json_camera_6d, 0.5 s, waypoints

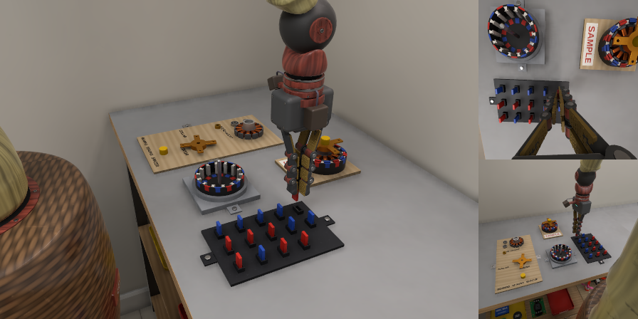R 104 42 717, 2 86 51, 87 -26 41, 4. Camera 471, -1 -86 -51
{"arm": {"position": [0.104, 0.042, 0.717], "rotation": [-0.488, -0.438, 0.755, 0.873, -0.260, 0.413], "gripper": 0.004}}

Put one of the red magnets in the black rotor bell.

{"arm": {"position": [0.028, 0.009, 0.725], "rotation": [-0.983, -0.083, 0.167, 0.185, -0.496, 0.848], "gripper": 0.000}}
